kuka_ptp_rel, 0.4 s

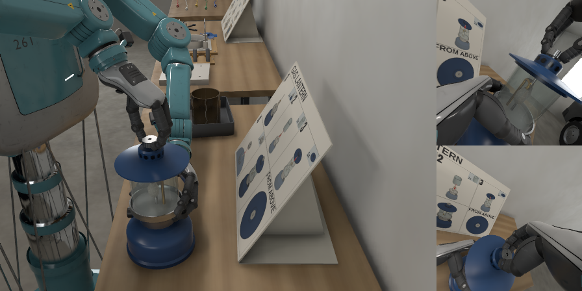R joints 106 31 -113 118 56 -77 106, 464 -117 248, -1 1 -100, 98 -19 -1, 19, tips 15 29 124, 24 63 125, 7 65 125. L joints 55 15 -100 67 67 18 75, 465 -117 106, -16 -95 -26, -99 17 1, 95, tips 15 11 123, 22 -104 124, 4 -95 127. Torso joints 441. Base. Camera 858 -667 608, -37 79 -49, 91 42 -2

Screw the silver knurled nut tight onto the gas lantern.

R: PTP_REL {A1 -2.68, A2 -13.21, A3 3.24, A4 -16.02, A5 17.41, A6 -20.64, A7 31.86}
R: GRIP(4.7)
R: SET_thumb({thumb_x 0.1, thumb_y 0.9, thumb_z 0.0})
R: SET_index({index_x 0.2, index_y 1.4, index_z -0.1})
L: PTP_REL {A1 -0.11, A2 0.17, A3 0.45, A4 0.45, A5 0.20, A6 -0.43, A7 -0.56}
L: GRIP(79.9)
SET_torso({t1 -1.2})
